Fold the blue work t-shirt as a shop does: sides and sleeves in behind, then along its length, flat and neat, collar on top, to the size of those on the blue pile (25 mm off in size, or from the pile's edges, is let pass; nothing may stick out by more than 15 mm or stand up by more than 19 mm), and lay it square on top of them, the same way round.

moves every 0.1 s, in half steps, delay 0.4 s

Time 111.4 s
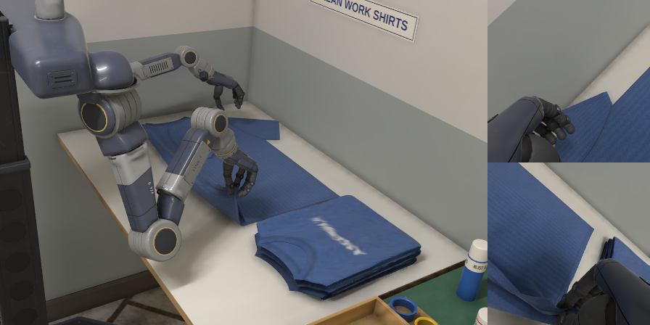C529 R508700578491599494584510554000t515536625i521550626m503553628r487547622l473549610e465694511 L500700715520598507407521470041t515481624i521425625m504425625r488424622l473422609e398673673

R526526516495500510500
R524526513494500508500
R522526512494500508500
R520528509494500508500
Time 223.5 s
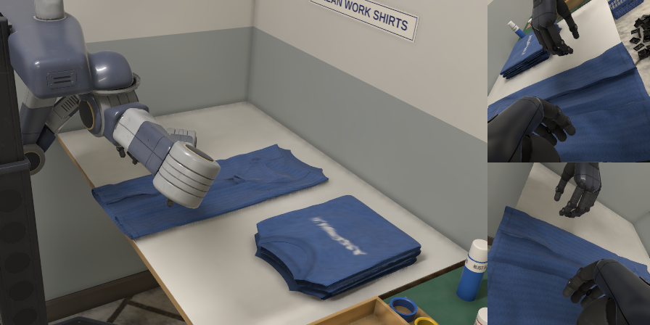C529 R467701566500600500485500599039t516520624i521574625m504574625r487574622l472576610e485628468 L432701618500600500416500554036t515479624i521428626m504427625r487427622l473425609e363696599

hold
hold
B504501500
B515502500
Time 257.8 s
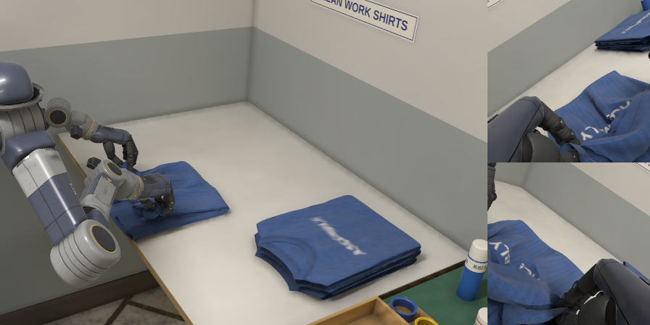C529 R459708565515594531567467566000t515538624i521553626m505551627r488547622l472549609e443663454 L433704605533594497411530466000t516462624i520448626m507448626r487453622l472451609e324699584

hold
R499486501 L497488503
R499474501499502499500 L494478505503500500500
R499468501497502500500e524482508 L493470510504498502500
R498464504497500500500e529476511 L494466511
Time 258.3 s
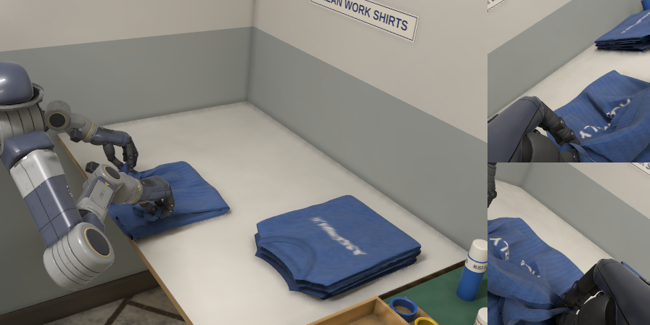C529 R459709564517594531567466566000t515538624i521553626m505551627r488547622l472549609e440663452 L433705605534594498411531466000t516462624i520448626m507448626r487453622l472451609e323698584

R503460506496500498500 L497464514504498502500
R504456507 L497462514
R504456507496502498500 L500460514504500502500
R505454509 L502458514504500502500
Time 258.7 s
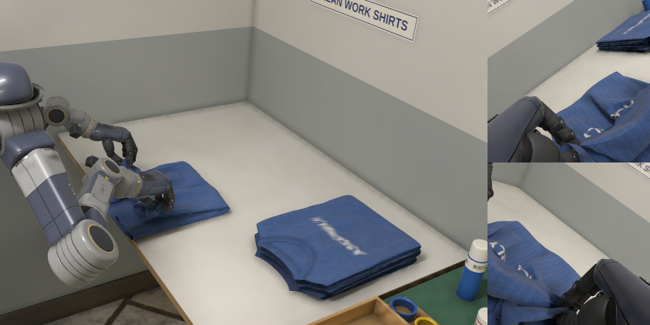C529 R459705564517594530567467566000t515538624i521553626m505551627r488547622l472549609e443661453 L432701606533594500411531466000t516462624i520448626m507448626r487453622l472451609e325699584

R508452509496500498500 L505458511504498502500
R510452510496500498500e536464524 L510456510504498502500
R512452513496502498500e537464525 L514456512504498502500
R517452515497502497500e532468525 L518456516504498502500
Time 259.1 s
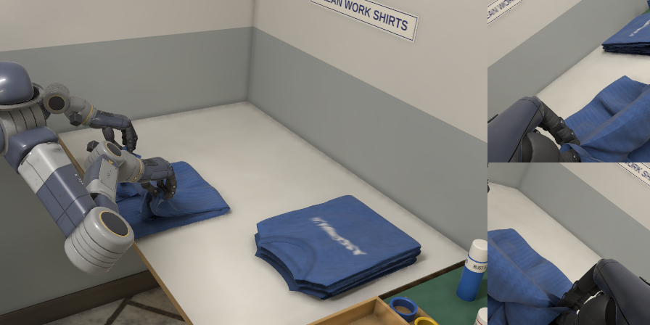C529 R460696566518594528567468567000t515538624i521553626m505551627r488547622l472549609e450656456 L432692609532595502411531466000t516462624i520448626m507448626r487453622l472451609e332700587

R521454519e529466525 L521456519504498502500
R525454521497502497500 L523458522504498502500
R526454522497502497500 L526460522504498502500
R528458521497502497500 L526462522504498502500
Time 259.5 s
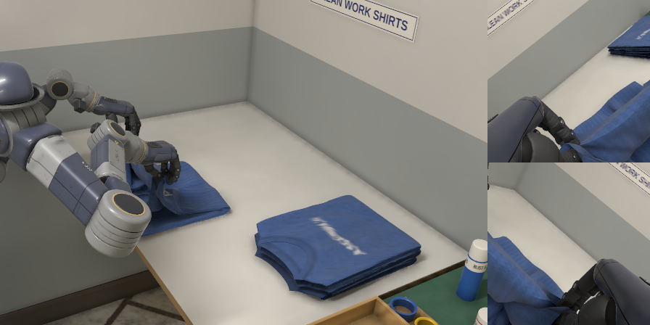C529 R463685568519595525567469567000t515538624i521553626m505551627r488547622l472549609e457649461 L434683612531595506411531466000t516462624i520448626m507448626r487453622l472451609e344701592

R528462521 L526464522504500502500
R528464521497500500500 L526466522503500503500
R529466522e515466525 L526470522500500503500
R530468521499500501500 L528472521499500501500
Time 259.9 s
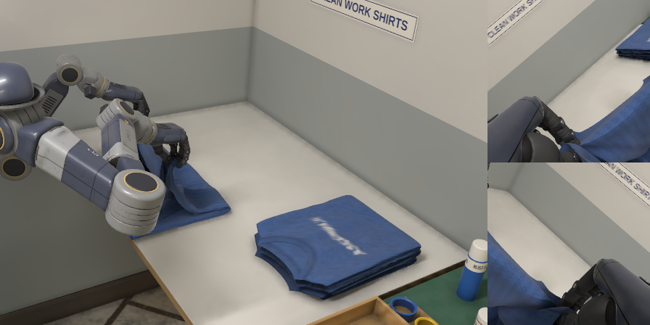C529 R469676572521595523568469567000t515538624i521553626m505551627r488547622l472549609e463642467 L440674617530595509411531466000t516462624i520448626m507448626r487453622l472451609e359698598

R528472521499500501500 L526474519499500501500
R526474519499500501500 L525478518500500503500
R526478519499500501500 L525480518500500503500
R526480516499500501500 L522482518499500501500
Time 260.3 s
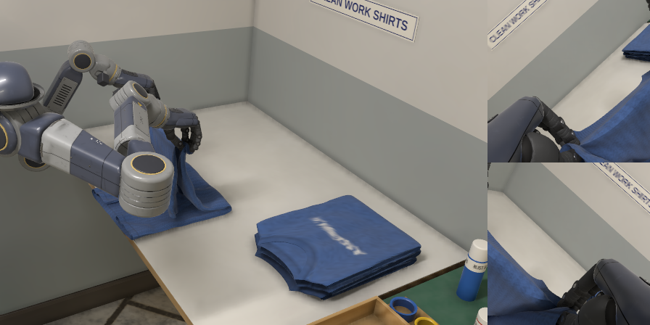C529 R475668577521596521568471567000t515538624i521553626m505551627r488547622l472549609e467635472 L446667622527596511411529466000t516462624i520448626m507448626r487453622l472451609e371693604

R522484515 L519484515499500501500
R517486512499500501500 L517486512
R510490507e504488507 L510492507
hold
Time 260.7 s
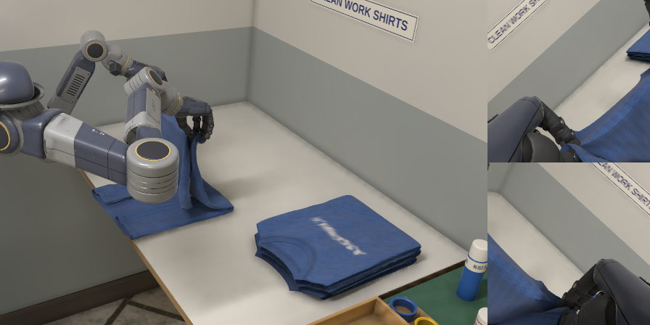C529 R482663582519596519568473568000t515538624i521553626m505551627r488547622l472549609e469631476 L452663626525596510410527466000t516462624i520448626m507448626r487453622l472451609e380688607

hold
hold
hold
hold
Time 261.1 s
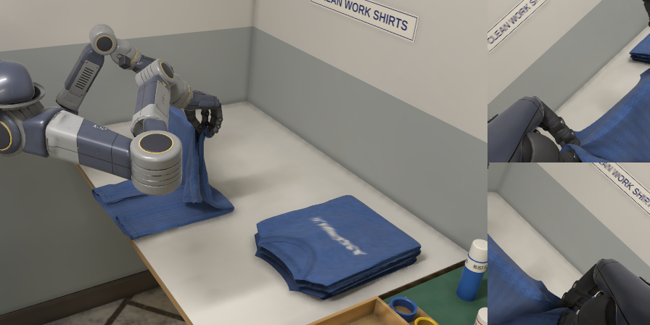C529 R486660584518597518569474568000t515538624i521553626m505551627r488547622l472549609e470629479 L457660629524597509410526466000t516462624i520448626m507448626r487453622l472451609e384685610

B504500500
B512500500
B523500500
B533500500
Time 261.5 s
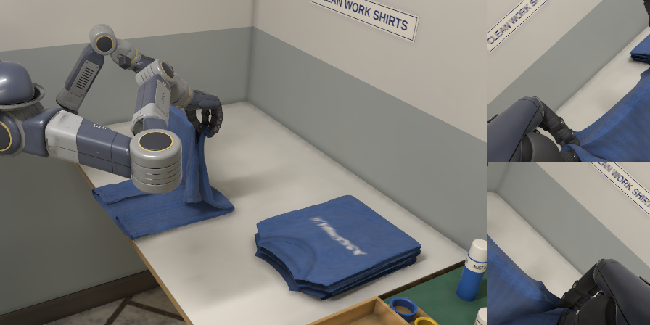C529 R486660584518597518569474568000t515538624i521553626m505551627r488547622l472549609e470628479 L456660629525596509410526466000t516462624i520448626m507448626r487453622l472451609e384685610

B541500501
B546500501
B550500501
B551500500
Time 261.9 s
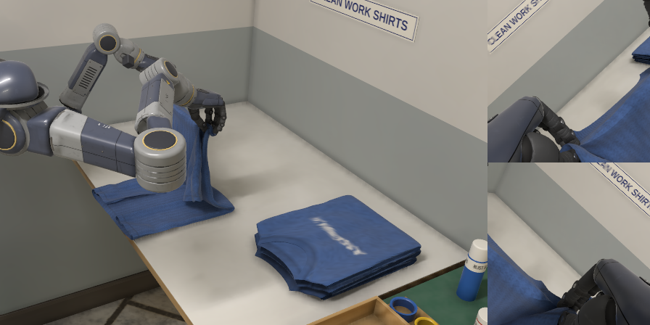C529 R490659586519596519568474568000t515538624i521553626m505551627r488547622l472549609e474629482 L460660631525596509410527466000t516462624i520448626m507448626r487453622l472451609e388685612

B550500500
B546500500
B540500501
B531500501
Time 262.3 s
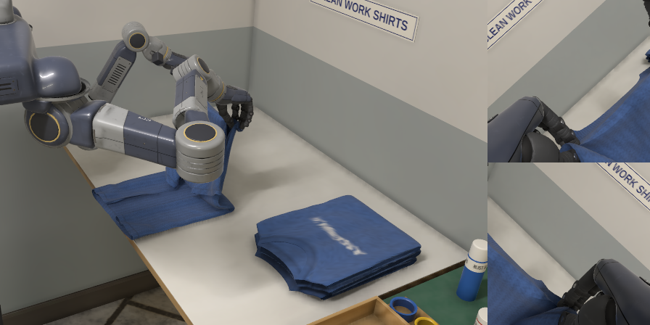C529 R507660598518597518568474568000t515538624i521553626m505551627r488547622l472549609e491629493 L477660642524597509410526466000t516462624i520448626m507448626r487453622l472451609e404685623

B522500500
B511500500
hold
hold
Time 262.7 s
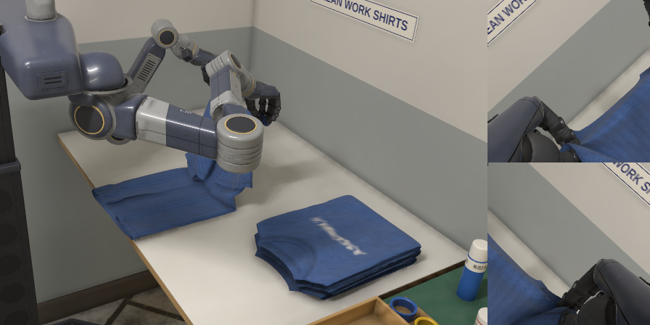C529 R524660609518597518568474568000t515538624i521553626m505551627r488547622l472549609e508628504 L495660654524597509410526466000t516462624i520448626m507448626r487453622l472451609e421685634

hold
hold
R503502503
hold
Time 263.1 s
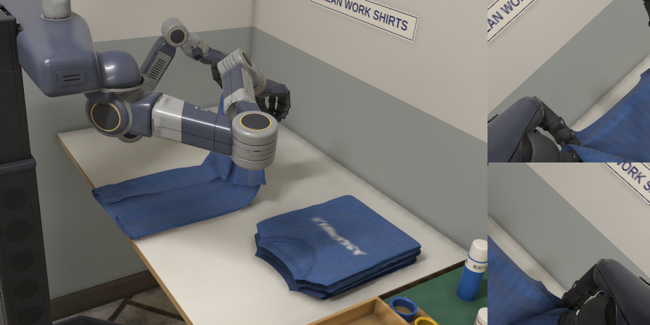C529 R529660612518597518568474568000t515538624i521553626m505551627r488547622l472549609e513628507 L499660657525597509410526465000t516462624i520448626m507448626r487453622l472451609e426685637

hold
hold
hold
hold
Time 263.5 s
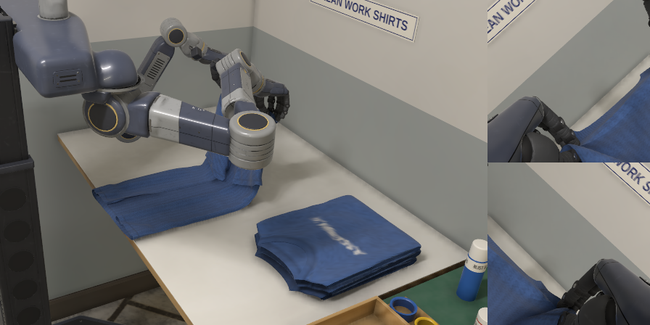C529 R529660612518597518568474568000t515538624i521553626m505551627r488547622l472549609e513628507 L499660656524597509410526465000t516462624i520448626m507448626r487453622l472451609e426685637

hold
hold
hold
hold
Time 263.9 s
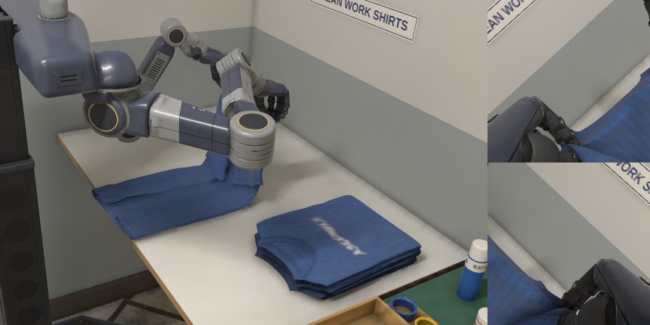C529 R529660612518597518568474568000t515538624i521553626m505551627r488547622l472549609e513628507 L499660656525596509410526465000t516462624i520448626m507448626r487453622l472451609e426685637

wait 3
R504506504 L504506504
R512512510499500501500 L514512509500500503500
R518516513497500503500 L518516513498500504500
R521518513497500503500 L519518515
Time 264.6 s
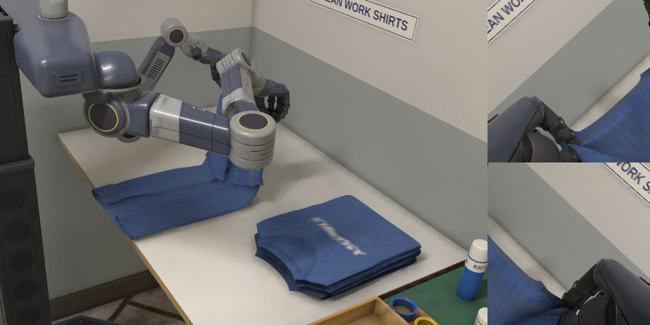C529 R529660612518597518568474568000t515538624i521553626m505551627r488547622l472549609e513628507 L499660656525596509410526465000t516462624i520448626m507448626r487453622l472451609e426685637

R521520513497500503500 L521520513499500501500
R521522513 L521524513498500504500
R522524515497500503500 L524524516498500504500
R526528516e505504526 L525526518498500504500
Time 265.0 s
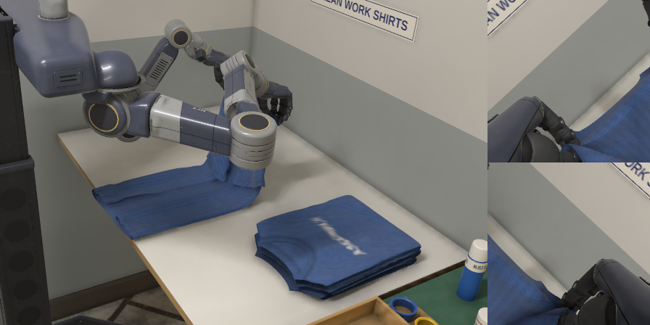C529 R531663614517597517569476569000t515538624i521553626m505551627r488547622l472549609e513630509 L502663658523597509409524465000t516462624i520448626m507448626r487453622l472451609e426685637

R528528518497500503500 L525530518498500504500
R526530516497500503500 L525532518498500504500
R526532516497500503500 L526532516498500504500
R526534516497500503500 L526534516498500504500
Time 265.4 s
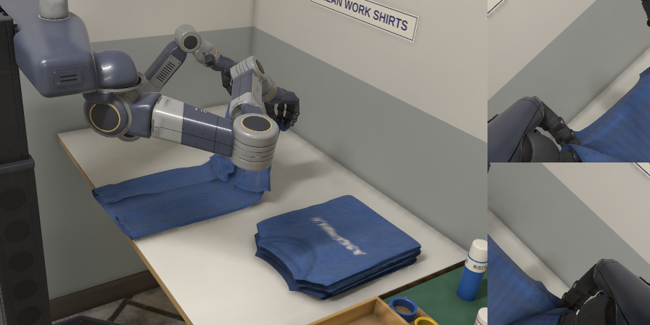C529 R537668617515598515569479569000t515538624i521552626m505551627r488547622l472549609e514632512 L507668661520598507409521465000t516462624i520448626m507448626r487453622l472451609e427684638

R526536516494500503500 L526536516498500504500
R526538516494500503500 L526538519500500503500
R525540518497500503500e502512531 L526538519500500503500
R526540516497502503500e501512530 L525540518498498504500
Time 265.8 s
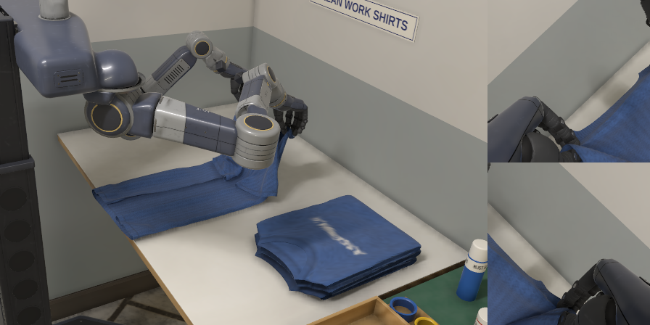C529 R543675621512598513570482570000t515538624i521552626m505551627r488547622l472549609e515634517 L513675665516599506408517465000t516462624i520448626m507448626r487453622l472451609e428683639

R525540515497500503500e500514533 L525542515498498504500
R525542515497500503500 L524542513498500504500
R524542513497500503500 L522542515498500504500
R522540515497500503500 L522542515498500504500
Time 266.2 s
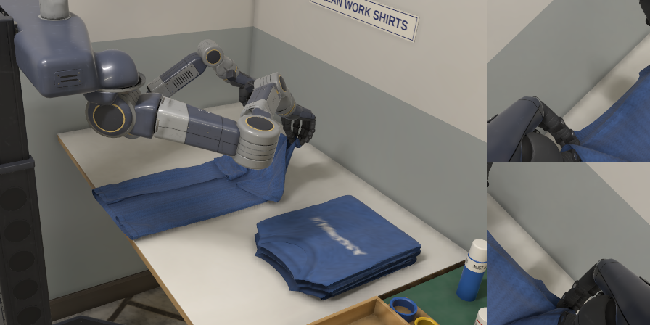C529 R549684625509599509570487570000t515538624i521552626m505551627r488547622l472549609e515637523 L519684669513599505407514465000t516462624i520448626m507448626r487453622l472451609e429682639

R521540513497500503500 L521542513498500504500
R521540513497500503500 L521540513498500504500
R519540512497500503500 L518540513498500504500
R517540512497500503500e495508538 L517538512500500503500
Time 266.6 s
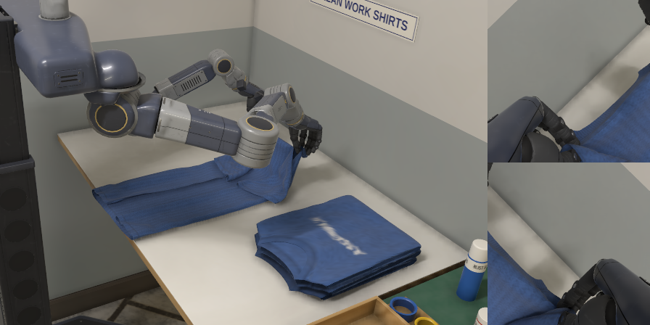C529 R555693628507600507570490570000t515538624i521552626m505551627r488547622l472549609e515640529 L525693673509600503407509464000t516462624i520448626m507448626r487453622l472451609e430680640

R515538510497500503500e495508541 L515538510500500503500
R515536510497500503500 L515538510500500503500
R514534509497502503500 L514534509500500503500
R513532507 L513532507500500503500
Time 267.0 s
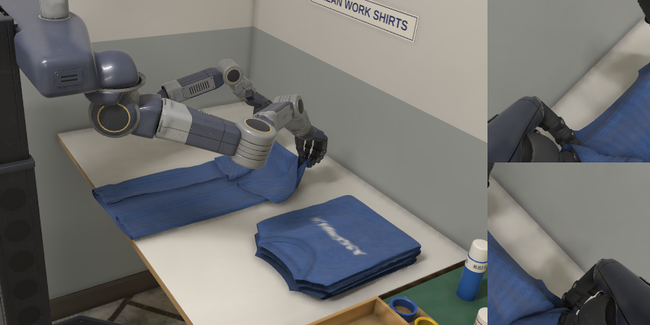C529 R560703632504600504571494571000t515538624i521552626m505551627r488547622l472549609e513644536 L530703676505600502407505464000t516462624i520448626m507448626r487453622l472451609e433678641

R511530506497500500500 L511530506499500501500
R510528505 L508528506499500501500
R507524504499500501500 L507524504
R506520503 L506520503
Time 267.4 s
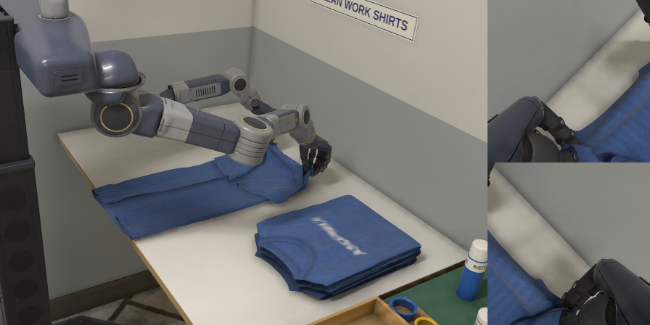C529 R564711634501600502571498570000t515538624i521552626m505551627r488547622l472549609e512647544 L534712678502600501407502465000t516462624i520448626m507448626r487453622l472451609e436674642

R501512501 L501512501500500500500
R499504499
hold
L497500500
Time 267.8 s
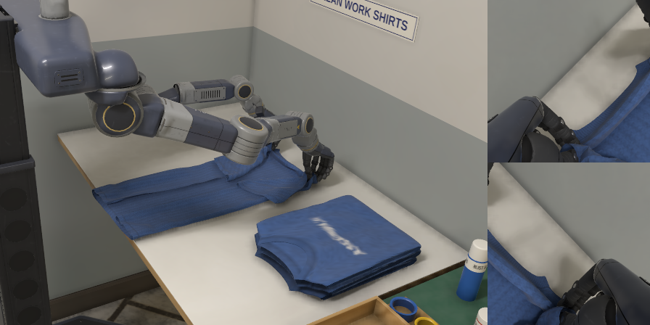C529 R566718635500600500571500570000t515538624i521552626m505551627r488547622l472549609e509650550 L536718679501600500406501465000t516462624i520448626m507448626r487453622l472451609e438671643

hold
Rt505537480l500501501 Lt504464481
R497502497t503525489i499486494m500495496r499507501l499507502 L496502498t503475488i499512494m498505496r499493501l498494501
R497504497t500499498i500507499m499510498r499519501l498519502 L496504498t500500498i500492500m498489500r499483501l498483501
R497504497t499480501i500520500m499522499r499527500l500526500 L497504500t499518501i501478500m498476501r500474501l500475500
R497504500t499476501i499523499r500523500l501519499 L499504499t499524501i501479499m498479499r500482500
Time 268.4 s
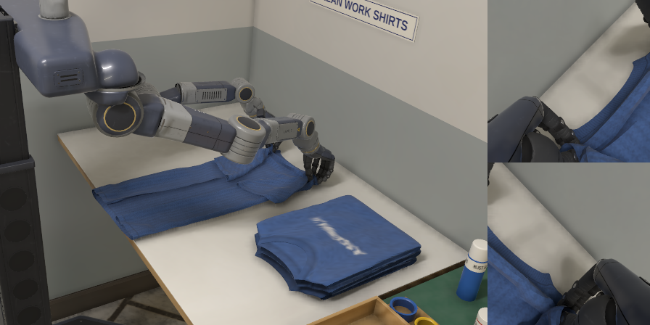C529 R567720636500600500571500570000t515538624i521552626m505551627r488547622l472549609e508650552 L537720680501600500406500465000t516462624i520448626m507448626r487453622l472451609e439670644

Rt500476501i499522498m500516500r501511499 L500500500t499526501i501481499m499485499r502491499
Rt500485499i499509499r501505499l501506499 Lt500518499i500493499r501493499l502493499
R499498501t500490499i500501500 L499498501t500512499i500498500m500498500
R501498501t500495499 L500498500t500506499
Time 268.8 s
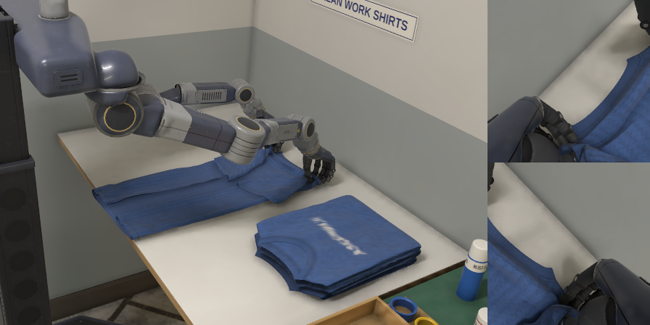C529 R567721636500600500571500570019t515530624i521564626m504565625r487568623l471570611e508651552 L537721680500600500406500465020t515468624i521434626m505433626r486433623l470432610e439670643

R501496501t500498500 L501498501t500499500r500501500l500501500
R501496501t500508500i500499500m500498500r500495500l500495500 L504498502t501482500i500505500m500503500r500504500l500503500
R503498503t501518499i500495499m500496499 L504496502t502468496i500512498m500506499
R503498503t502526497i500491499m500494499 L503498503t504459489i499518496m500510498l500502500
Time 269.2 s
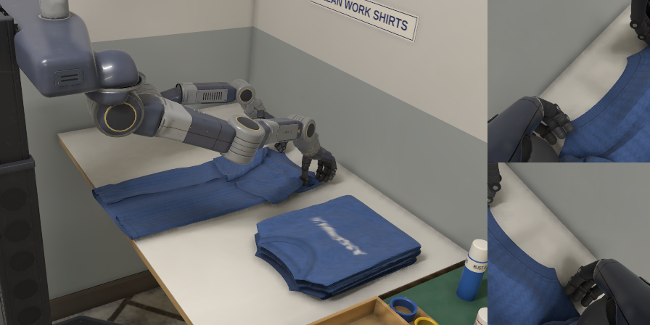C529 R568721636500600500571500570051t515511624i521577625m504576625r488577622l472578609e508651553 L537721680500600500406500465052t515490623i521423625m504423625r488424622l473422609e439669644

R503498503t501521497i500490499m500495499r500497500l501498500 L503498503t502472491i499515496m500510498r500505500l500505500
R501496501t500509499i500494500m500496500r500496500l501496500 L503496503t500492498i500507499m500507499r500507500l500508500
R501496501t499500501m500496500r500494500l500494500 L503496503t499507504i500500501m500503500r500508500l500509500
R501496501t499496501m500496500r500494500l500493500 L501498501t499510505m500502501r500507500l500507500
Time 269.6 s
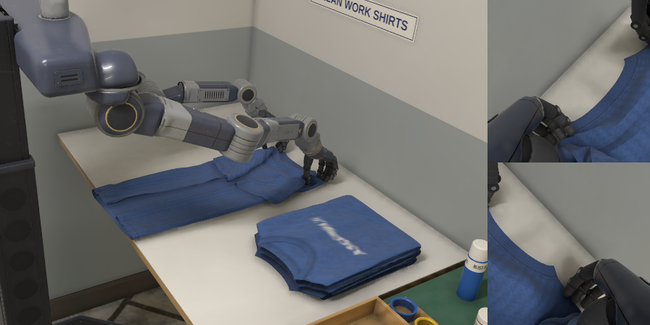C529 R569721637500600500571500570037t515521623i521574625m504574625r488572622l472574609e507651555 L539721681500600500406500465025t516470622i521431624m504427624r488427622l473425609e441667644

R501498501t499496501r500494500l500495500 L501498501t499510504i500499501r500505500l500505500
R501498501t500496501l500496500 L501498501t499508503i500498501m500501501r500504500
R501498501t500496501i500501500 L501498501l500502500
R500496500t500497501m500500501 L501496501t500504502r500502500l500502500
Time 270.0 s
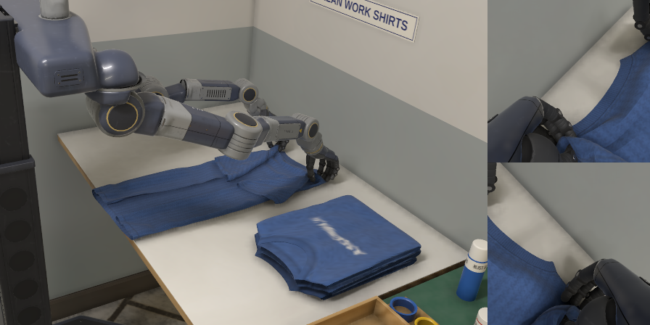C529 R570721638500600500571500570018t516534622i521566625m504568624r488567622l472569609e506650557 L540721682500600500406500465005t517457619i520439623m504435623r488435622l473433609e442665645

R499484499501500499500t500497501 L497484500t500503501i501499501
R496470496 L496472498501500499500t499513501i501490501m500491501r500491500l500487500
R495462494503500497500t500494501i500504501m500505500r500509500l500509500 L493464498502500496500t499515501i500487501m500487501r500484500l500485500
R492460494504500496500t500490501i500509501m500510500r500510500l499514500 L492460497502500496500l500486500
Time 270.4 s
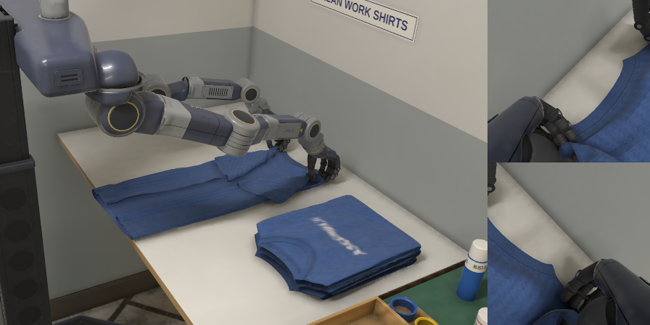C529 R571721639500600500571500570022t515529623i521566625m504566624r488563622l472564609e505650560 L541721682500600500406500465014t515466623i520437624m504436624r488439622l472437609e443662645

R492458491t500491500r500511500l500512500 L489460497t500506500i500495500r500491500
R489456488r500508500l501507500e515478472 L486458497501500499500m500499500l500497500
R482456481e518476464 L476458495
R477456472r500502500 L466456493
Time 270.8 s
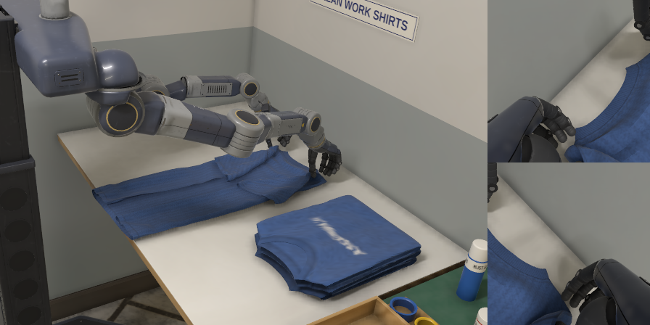C529 R571715638502600502571498570029t515525624i521569625m504568625r488567622l472568610e507649556 L541715683502600501406502465037t515479624i521427625m504427625r488429622l472426609e442664645

R473456465 L458456490
R469456461 L452458487
R466462458 L448462489
R466468458 L449466490
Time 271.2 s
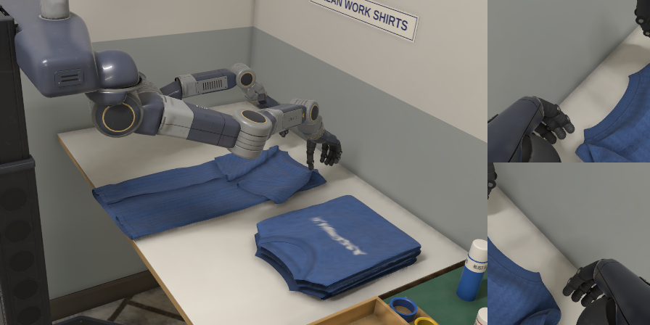C529 R569706635503600503571496570043t515518624i521576626m504576625r488577622l473578610e511644548 L537706682503600502407504465043t515482624i521424625m504424625r488423622l472421609e440668645

R467472459e504482452 L449472490499500501500
R467474459499500501500 L449474490
R467476457497500503500 L448476491497500503500
R469476458 L448478491
